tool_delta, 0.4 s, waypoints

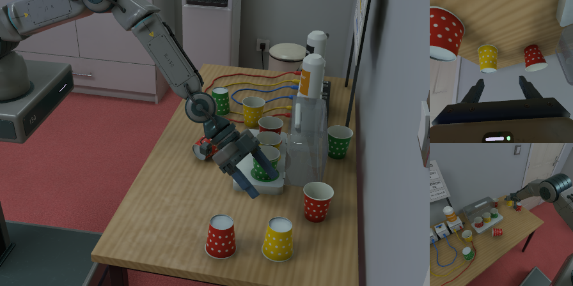R 123 716 972, 64 64 -41, 56 -3 83, 78. Base. Camera 856, 1 53 85, 100 -2 0

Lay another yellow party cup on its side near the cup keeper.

R495457536501494497500 B500500500
